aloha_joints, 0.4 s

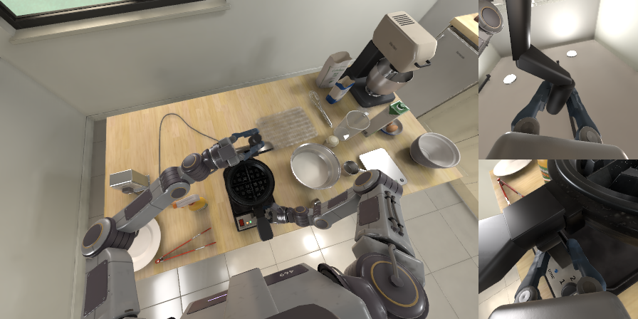R joints 63 49 28 112 -39 4 -136, 220 -121 998, 31 76 -57, 93 -38 1, 26. L joints 64 25 107 101 -1 -14 47, 392 -113 1397, 8 -96 26, 90 18 39, 18. Torso joints 744. Base. Camera 214 -16 1761, 35 -10 -93, -28 -96 0
[1.122, 0.429, 1.862, 1.771, -0.015, -0.251, 0.827, 0.25, 1.104, 0.853, 0.486, 1.948, -0.675, 0.074, -2.371, 0.36, 0.744, 0.000, 0.000, 0.000]

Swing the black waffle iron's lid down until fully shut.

[1.132, 0.517, 1.728, 1.977, 0.042, -0.311, 0.514, 0.25, 1.096, 0.854, 0.488, 1.952, -0.682, 0.081, -2.371, 0.00, 0.744, 0.000, 0.000, 0.000]
